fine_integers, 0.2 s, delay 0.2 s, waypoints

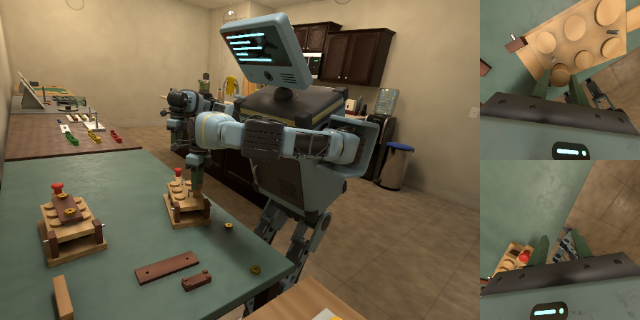R 271 -458 172, 0 0 -100, -82 -58 0, 45. L 368 -110 122, 0 0 -100, -81 -58 0, 37. Base. Camera 831 620 512, -64 -71 -31, -76 64 10
27113,-45812,17173,27874,-14453,-12,4532,36765,-11039,12184,-27906,14389,-3,3663,0,0,0

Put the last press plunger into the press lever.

27114,-45812,17176,27874,-14452,-11,4532,36778,-11039,12069,-27903,14389,-20,0,-82,-56,-9
